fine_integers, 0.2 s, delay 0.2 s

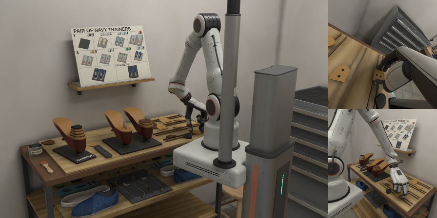R 392 -272 43, -2 2 -100, -43 -90 -1, 42, tips 21 35 177, 34 98 178, 9 98 178, -14 57 94, -30 55 85. Base. Camera -719 1252 717, 64 -72 -29, -75 -67 0
39198,-27176,4329,-30487,6833,392,4186,2135,3502,17685,3353,9827,17783,890,9808,17783,-1404,5710,9393,-2998,5547,8483,0,0,0

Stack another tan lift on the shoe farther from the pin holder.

39134,-27153,3622,-30492,6812,364,3619,2134,3634,17684,3351,9276,17785,890,9622,17704,-1410,5720,9387,-2948,5551,8491,-3,-1,0
